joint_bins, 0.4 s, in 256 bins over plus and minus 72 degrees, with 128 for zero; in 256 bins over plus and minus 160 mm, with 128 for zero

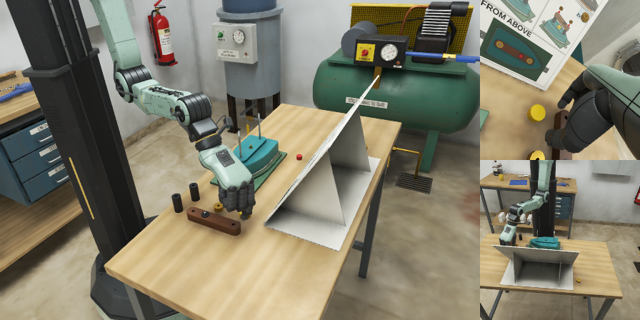R joints 40 8 92 -2 -62 -6, 510 -353 865, -5 -8 -100, 81 -59 0, 28, tips 20 23 148, 20 88 150, 8 52 90, -14 48 80. Torso joints 758. Base. Camera 693 -1002 1433, -20 82 -54, 98 20 -7

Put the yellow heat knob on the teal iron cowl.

122 128 122 124 134 135 61 128 128 128 128 128 128 128 128 128 128 128 128 128 128 128 128
